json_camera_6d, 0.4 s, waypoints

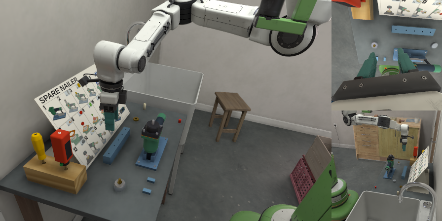R -181 36 711, -11 85 52, -2 -52 85, 54. Base. Camera 657, 11 -85 -52
{"arm": {"position": [-0.181, 0.036, 0.711], "rotation": [-0.993, -0.088, -0.076, -0.019, -0.525, 0.851], "gripper": 0.054}, "base": [0.000, 0.000, 0.000]}

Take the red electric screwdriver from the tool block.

{"arm": {"position": [-0.318, 0.033, 0.624], "rotation": [-0.968, -0.214, 0.129, 0.221, -0.492, 0.842], "gripper": 0.061}, "base": [0.000, 0.000, 0.000]}
